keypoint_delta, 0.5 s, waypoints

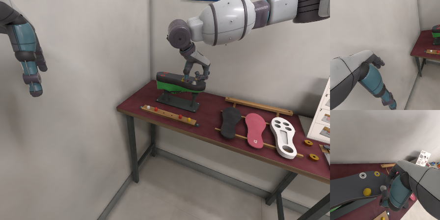R 159 331 708, 0 100 0, 95 0 32, 13, tips 24 35 133, 26 82 135, 9 54 92. L -293 162 351, 0 100 0, 51 0 -86, 119, tips 21 13 152, 30 -130 154, 6 -130 154. Base. Camera 497, 2 58 82, 100 -4 0

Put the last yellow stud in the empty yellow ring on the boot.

R484514407514499487486499511t500500500i500499500m500500500 L500500500 B500500500
